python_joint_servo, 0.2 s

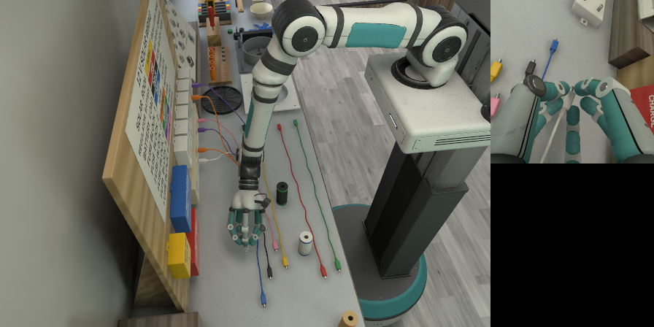R joints -7 71 97 -83 -50 124, 565 251 106, 14 78 -61, 90 -36 -24, 23, tips 0 -19 146, 18 -6 147, 11 15 146, -11 17 147, -19 -7 147. Torso joints 922. Base. Camera 561 767 1059, -1 -65 -76, -100 8 -5
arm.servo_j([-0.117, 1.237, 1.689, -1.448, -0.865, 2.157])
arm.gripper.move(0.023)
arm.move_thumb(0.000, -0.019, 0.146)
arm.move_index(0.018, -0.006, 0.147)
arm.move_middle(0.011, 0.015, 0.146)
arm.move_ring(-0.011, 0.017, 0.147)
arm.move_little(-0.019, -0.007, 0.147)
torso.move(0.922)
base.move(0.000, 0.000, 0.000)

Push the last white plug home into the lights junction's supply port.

arm.servo_j([-0.115, 1.196, 1.742, -1.397, -0.858, 2.140])
arm.gripper.move(0.008)
arm.move_middle(0.011, 0.016, 0.147)
arm.move_ring(-0.012, 0.006, 0.143)
arm.move_little(-0.015, 0.002, 0.144)
